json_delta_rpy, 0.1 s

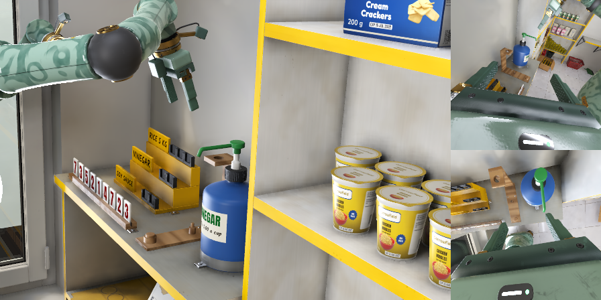R 483 -287 1210, 35 0 -94, 0 -100 0, 78. L 444 154 1219, 25 -93 -27, -97 -24 -5, 110. Base. Camera -298 -1544 1539, 56 78 -28, 82 -57 5

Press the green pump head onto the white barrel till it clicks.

{}
